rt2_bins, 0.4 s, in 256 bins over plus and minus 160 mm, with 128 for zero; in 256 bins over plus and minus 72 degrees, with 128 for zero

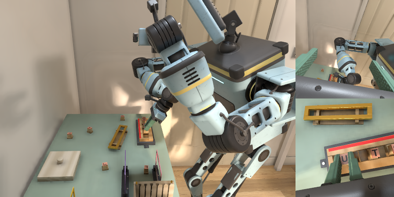R 410 -106 70, 51 -14 -85, -26 -97 1, 15. L 464 59 530, -25 -94 -22, -97 25 2, 110. Base. Camera 737 743 651, -32 -85 -42, -94 34 4

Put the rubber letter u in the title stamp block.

0 129 128 117 128 128 128 239 128 128 128 128 128 128 0 128 128 128
